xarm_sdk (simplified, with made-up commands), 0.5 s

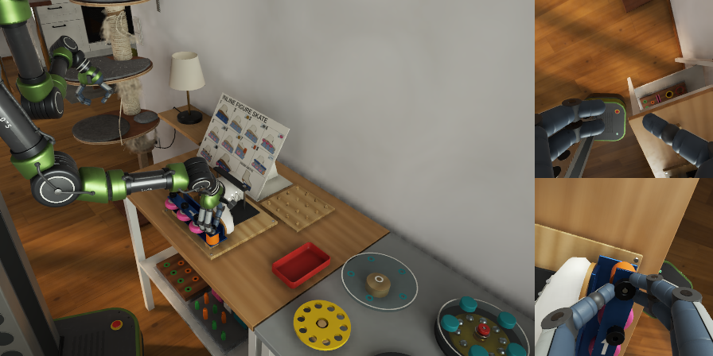R 545 -90 104, -5 -4 -100, -69 -72 6, 17, tips 0 -18 145, 12 15 146, -12 16 146. L 204 601 249, 0 0 -100, 100 -7 0, 38, tips 0 28 129, 12 -27 131, -12 -27 130. Base. Camera 406 -1079 960, 25 79 -56, 96 -28 3
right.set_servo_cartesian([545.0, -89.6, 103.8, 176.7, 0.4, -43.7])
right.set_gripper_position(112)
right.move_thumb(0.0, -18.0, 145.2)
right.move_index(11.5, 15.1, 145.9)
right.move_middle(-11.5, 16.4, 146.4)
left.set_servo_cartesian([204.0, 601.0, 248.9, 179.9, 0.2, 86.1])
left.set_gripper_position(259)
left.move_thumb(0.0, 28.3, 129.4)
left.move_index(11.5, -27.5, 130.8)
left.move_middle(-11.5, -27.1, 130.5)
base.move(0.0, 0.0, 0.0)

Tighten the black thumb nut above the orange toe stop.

right.set_servo_cartesian([543.0, -89.0, 106.8, 176.7, 0.3, 5.1])
right.set_gripper_position(172)
right.move_thumb(0.0, -22.7, 145.6)
right.move_index(11.5, 19.1, 146.0)
right.move_middle(-11.5, 20.8, 146.5)
left.set_servo_cartesian([203.5, 600.7, 249.0, 179.9, 0.1, 86.1])
left.move_thumb(0.0, 27.6, 129.1)
left.move_index(11.5, -27.0, 130.7)
left.move_middle(-11.5, -27.2, 130.4)
